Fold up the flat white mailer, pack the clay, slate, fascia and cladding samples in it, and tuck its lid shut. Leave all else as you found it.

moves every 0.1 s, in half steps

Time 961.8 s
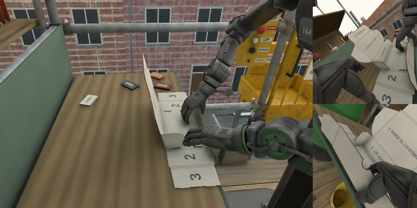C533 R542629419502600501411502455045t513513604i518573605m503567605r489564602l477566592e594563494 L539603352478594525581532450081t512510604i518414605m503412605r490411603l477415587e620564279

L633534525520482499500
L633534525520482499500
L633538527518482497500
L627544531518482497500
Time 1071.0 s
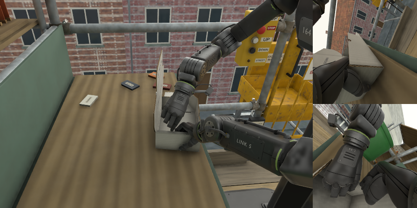C533 R517611383471595492474484405000t518537567i515539604m505537563r491534556l481532550e575570471 L526629382449586501500501400005t508475604i518458604m503456604r490455602l477455592e580560300

R500522502i499501500
R502522502
hold
Ri499503501
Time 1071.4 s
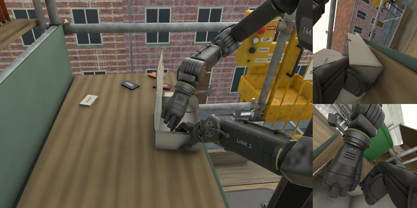C533 R517611383471595492474484405000t518537567i515538604m505537563r491534556l481532550e575570470 L526629382449586501500501400005t508475604i518459604m503456604r490455602l477455592e579560300

Ri499504501
hold
Ri499502501
R504508504 Lt506478493i499509496m501504498r500502499
R506486508502500500500i499503501 L502506498t507476492i499510496m501505498
R511468518500504498500i499504501 L502502500
R519454535498510498500 L502500500l500502499
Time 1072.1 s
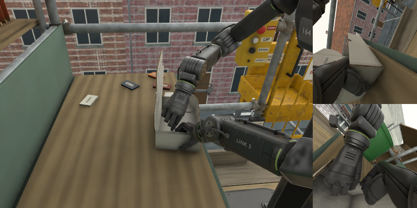C533 R518610384471595492473484405000t518537567i514541605m505537563r491534556l481532550e575570472 L526629382449586501500501400004t509474604i518459604m504456605r489455602l477454592e580560300

R528452559494518494500i500499500 L504500500
R537466586492528490500 Lm500505497
R540476604492534488500 L510500502500496500500l500501500
R541482614493540486500 L522500505500488500500
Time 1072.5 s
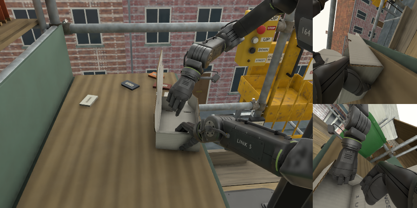C533 R522604396475596493460482410000t518537567i514541605m505537563r491534556l481532550e583567483 L526628382449586501500501400004t509474604i518458605m504456605r489455602l477455592e580560299

R543484616493540486500 L532500505500480500500
R543486616493542484500 L538500506500474500500t506477491i498511494
R544486610493538486500 L540500506500472502500
R538488600493536486500 L540500506500472502500
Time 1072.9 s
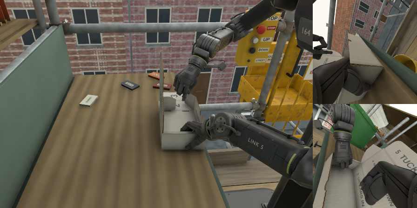C533 R529601415481598493439483423000t518537567i514540605m505537563r491534556l481532550e595560497 L532628383450586495512501401004t508474604i515458604m504456605r489455602l477454592e589568300

R529490575494526490500 L532500503500476502500
R516494545498516494500 L520500501
hold
hold
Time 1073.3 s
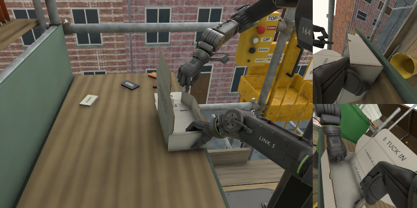C533 R533600425485599493430484431000t518537567i514540605m505537563r491534556l481532550e601554504 L536628384450586489522501403004t508474604i514458604m504456605r489455602l477455592e595572301

hold
R504500498500500500500
Lt506478491i502513494
hold
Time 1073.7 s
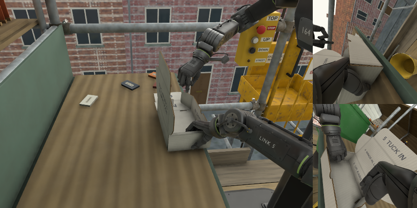C533 R533600425485599493429484431000t518537567i514540605m505537563r491534556l481532550e601554504 L536628384450586489523501403004t508474604i515458604m504456605r489455602l477455592e595573301

Rt500500507i499507502m500499503r500500501
Rt498493525i499520504m500502517r500498511l500499505
Rt496473536i501536502m499520535r499509533l500501522
Rt496457528i502539498m498546537r498539544l498521539
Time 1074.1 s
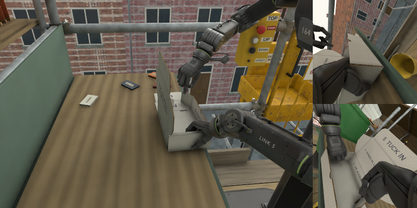C533 R533600425485599493429484431007t516530592i513559608m504540582r491532570l482531558e601554504 L536628384450586489523501403004t509474604i517458604m504456605r489455602l477455592e595573301

Rt497462512i504527497m499544523r498554533l494551531
Rm500529506r499540514l495552513
Rt499490498i502507498m500514500r500523500l499531498
Rm500508500r500510498l500513495
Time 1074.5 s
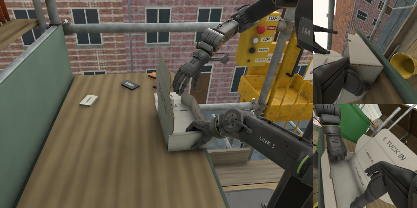C533 R533600425485599493429484431081t513492604i517587605m503584605r489584604l476583589e601554504 L536628384450586489523501403004t509474604i517458604m504456605r489455602l477455592e595573301

hold
hold
Rl500502499
Re517526485 Lt505478492i500512494l499501500
Re537554468
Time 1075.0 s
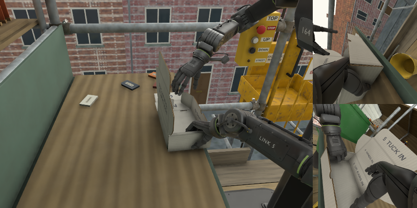C533 R533600425485599493429484431081t512490603i518589604m503589605r489590602l476588586e601554503 L536628384450586489523501403004t509474604i516458604m504456605r489455602l477455592e595573301

R502498498e554580446
Re561590430 Li501513494l500502499
Re562594414
R502500500e558592400
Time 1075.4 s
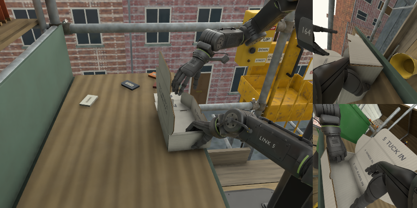C533 R533600425485599492429484431081t512490603i518589604m503589605r489590602l476588586e611568493 L536628384450586489523501403004t508474604i515458604m504456604r489455602l476455592e595572301

Re555588386
Re547582372 Lt505477492i502514493l501501500
Re538570363
Re524548391
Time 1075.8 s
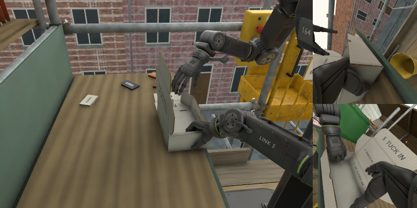C533 R533600425485599492429484431081t512490603i518589604m503589605r489590602l476588586e619582474 L536628384450586489523501403004t508474604i516458604m504456604r489455602l477455592e595572302

Li500512494
hold
R502500500
Li498510495l499501500
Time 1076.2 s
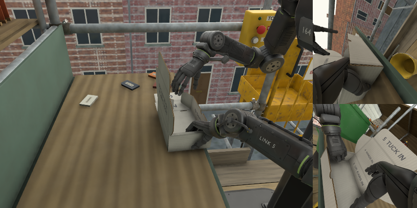C533 R533600425485599493429484431081t512490603i518589604m503589605r489590602l476588586e621585466 L536628384450586489523501403004t509474604i519458604m504456604r489455602l477455592e595572302

hold
R502498500t500504501i500499501m500499500r500499500l500499500
R511500518500502500500t500509501i500493501m500494500r500493500l500495503e509490526 Li499512494l501502499
R524502545500506498500i500491501m500488500r500488500l500492504e528478553 L502500498500504500500
R537506572498508496500t500506500r500494500
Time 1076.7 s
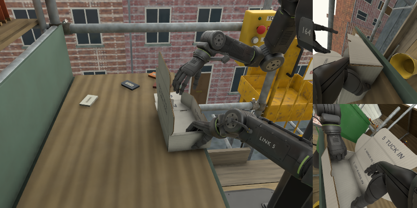C533 R533600427485599493429484431076t513496605i517584605m503585605r489585602l476585587e623583469 L536628384450586489523501403004t508474604i515458604m504456604r489455602l477455592e595572301

R544508592498510496500t500504500i500495500m500495500r500495500l500498501 L500500498502506502500i502515492l500501500
R550508600498510496500t500505501m500501500l500498501 L500500498502506502500
R552508604500510496500t500501500i500499500m500499500r500499500 L502500498502508502500
R552508604500510496500i500499500r500499500 Lt504477491i500513493r500501500
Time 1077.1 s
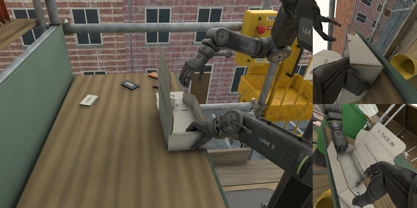C533 R542602444487599492424485436064t513502605i517578605m503579605r489578602l476580590e634577479 L536628384450586492519501402004t508474604i516458604m504456604r489455602l477455592e594571300

R550508604500510494500e567460527 L502500498500504500500
R548508598500510494500 Li499512494l500502499
R544508590500510496500 Li498510495r501502499
R533506565 Li497509496
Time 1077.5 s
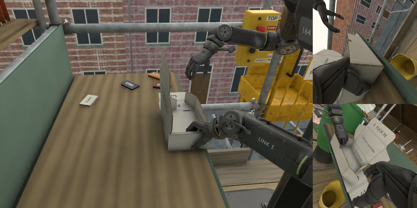C533 R549603460490599493421487441064t513501604i517577605m503577605r489578602l476579590e644570483 L536628384450586492517501402004t509474604i519458604m504456604r490455602l477455592e593571300

R521502537500504498500
L500500498i499512494
hold
Li500514493r500501500
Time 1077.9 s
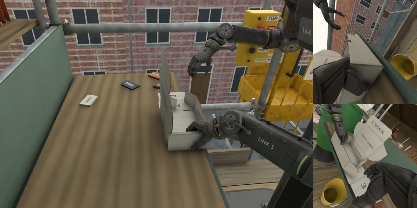C533 R551604465490599493420488442064t513501604i517577605m503577605r489578602l476579590e647568484 L536628383450586492517501402004t508474604i515458604m504456604r490455602l477455592e593570300

Li501515492
Li500514493
Li498510495r500502499
R502498496
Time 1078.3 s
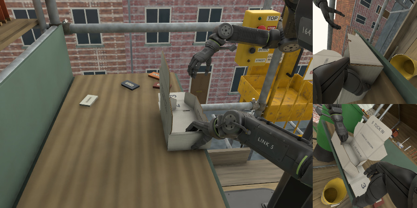C533 R552604465490599493419488442064t513501604i517577605m503577605r489578602l476579590e647568484 L536628383450586492517501402004t509474604i518458604m504456604r490455602l477455592e593570300

hold
Li499513494l501501500
hold
hold
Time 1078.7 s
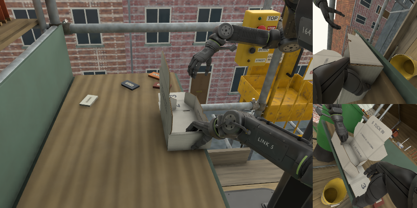C533 R552604465490599493419488442064t513501604i517577605m503577605r489578602l476579590e647568484 L536628383450586492517501402004t509474604i520458604m504456604r490455602l478455592e593570300

Lt502477491i497508496l499502499
hold
L502498498
Li498511495l501501500
L500498500
hold
Lt502483494i497508496m500504498r500501500
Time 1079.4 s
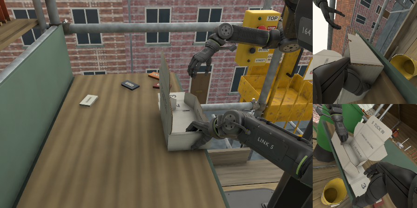C533 R551604465490599493419488442064t513501604i517577605m503577605r489578602l476579590e647569484 L535628383450586492517501402004t509474604i519458605m504456604r490455602l478455592e593570300

Lt500494499i499502499m500501500l499500500
Lt500501500i500499500m500499500r500499500l500499500
Lt500501500i501499500m500499500l500498500
Lt500501500i500498500m500498500r500498500l500498500
Lt500502500i500497500m500497500r500497500l500497500
